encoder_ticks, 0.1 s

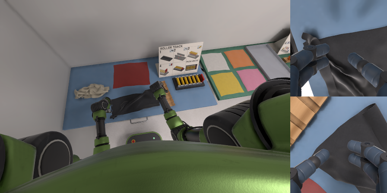R joints -13 -2 91 -32 -63 -125, 497 -181 879, 0 0 -100, -83 56 0, 28, tips 0 -23 146, 12 22 146, -12 22 147. L joints 6 -16 104 14 -50 158, 422 239 878, 0 0 -100, 98 -18 0, 28, tips 0 23 146, 12 -22 147, -12 -22 147. Torso joints 781. Base. Head -9 66. Camera 91 -9 1764, 40 -6 -91, -15 -99 0
1906,2026,3082,1687,1333,621,28,0,-23,146,12,22,146,-12,22,147,2119,1865,3230,2204,1480,3847,28,0,23,146,12,-22,147,-12,-22,147,781,0,0,2048,1951,2797

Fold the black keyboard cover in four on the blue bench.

1910,2000,3114,1711,1361,565,28,0,-23,146,12,22,146,-12,22,147,2115,1881,3226,2203,1467,3848,28,0,22,146,12,-22,147,-12,-22,147,781,0,0,2048,1951,2797
